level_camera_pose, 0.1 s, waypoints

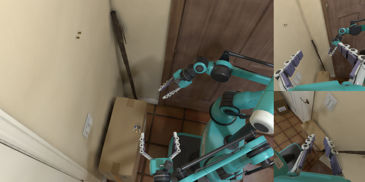R 120 1339 572, -62 75 -23, -45 -11 88, 33. L 67 1085 285, -3 7 100, 100 5 3, 116. Camera 2655, -2 92 40, 100 2 0
R530835393438575477455489588033 L517771321497507600600505503116

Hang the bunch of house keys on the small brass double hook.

R522856392448578466436490576033
